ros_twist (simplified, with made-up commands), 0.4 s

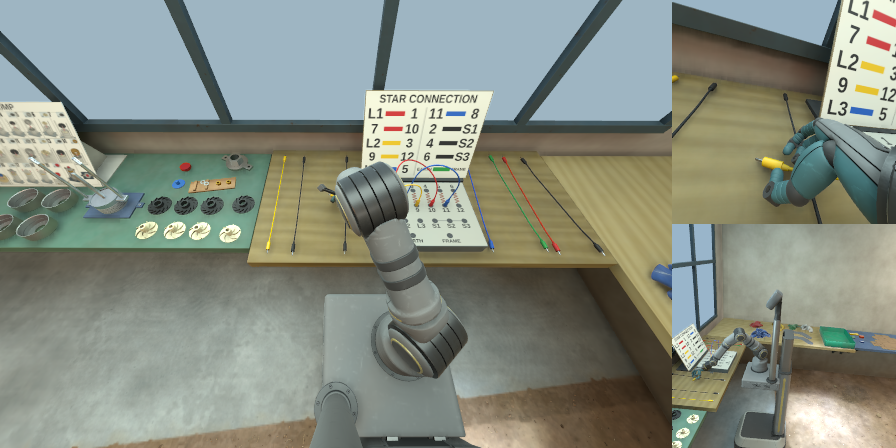R 555 158 15, 25 43 -87, 86 -51 0, 13, tips 14 21 90, 14 56 92, 5 36 62. Base. Head 0 57. Camera 9 159 665, 54 0 -84, 0 -100 0

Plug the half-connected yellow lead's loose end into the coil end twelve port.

twist: {linear: {x: 0.009, y: 0.003, z: -0.023}, angular: {x: -0.02, y: 0.01, z: -0.01}}
gripper: {position: 0.006}
thumb: {thumb_x: 0.000, thumb_y: 0.004, thumb_z: 0.000}
index: {index_x: 0.001, index_y: -0.014, index_z: 0.001}
middle: {middle_x: 0.000, middle_y: 0.000, middle_z: 0.000}
cmd_vel: {linear: {x: 0.000, y: 0.000}, angular: {z: 0.000}}
head: {pan: 0.00, tilt: 0.00}
